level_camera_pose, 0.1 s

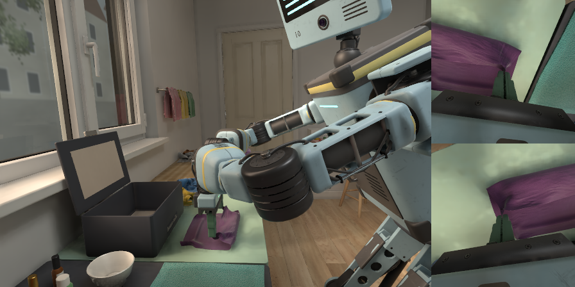R -3 346 890, 0 100 0, -15 0 -99, 1. L -28 349 694, 0 100 0, -16 0 -99, 2. Base. Camera 389, -1 14 99, 100 5 0
R499586473500600500485500401001 L493587423500600500484500401002 B500500500

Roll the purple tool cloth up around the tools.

R499587473500600500485500401004 L493588423500600500484500401000
